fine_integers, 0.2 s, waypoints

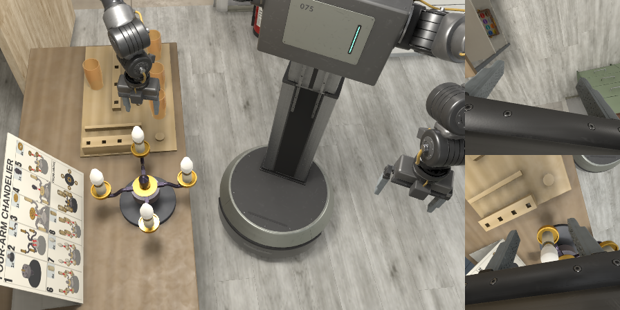R 365 -445 231, 0 0 -100, -26 97 0, 74. L 505 290 445, 0 0 -100, 0 100 0, 110. Base. Camera 1109 33 1369, -52 -13 -85, -34 94 6
36451,-44473,23066,-4090,31136,53,7366,50540,29020,44466,4,-31414,0,11000,0,0,0

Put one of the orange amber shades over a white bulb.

31870,-45340,20131,-5265,30992,-7,7366,50589,29104,44429,4,-31406,-3,11000,20,-16,1
